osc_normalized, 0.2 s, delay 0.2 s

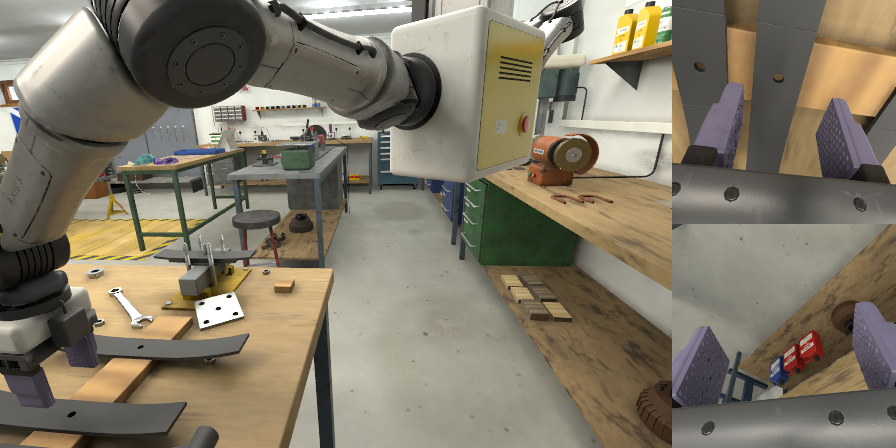R 274 -415 336, 0 0 -100, 0 -100 0, 94. L 157 728 82, 0 0 -100, 62 -78 0, 56. Base. Camera -347 710 383, 70 -65 -30, -69 -72 -4

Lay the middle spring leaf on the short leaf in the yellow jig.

[0.000, 0.000, 0.000, 0.000, 0.000, 0.000, -1.00, -0.002, 0.001, -0.002, 0.000, 0.000, 0.000, -0.19, 0.000, 0.000, 0.000]
